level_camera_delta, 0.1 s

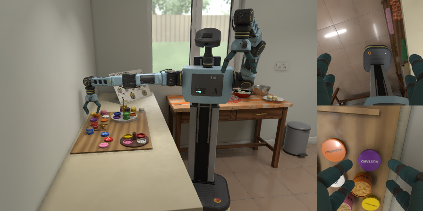R -478 525 1545, 0 100 0, -98 0 -19, 51, tips 19 -34 131, 19 34 131, -19 34 131, -19 -33 131. L 357 151 1018, 0 100 0, -99 0 17, 112, tips 19 66 131, 19 -66 131, -19 -66 131, -19 66 131. Base. Camera 605, 0 30 95, 100 0 0

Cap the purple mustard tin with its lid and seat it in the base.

R501521500500500500501t500500500i500500500m500500500r500500500 L500500500 B500500500
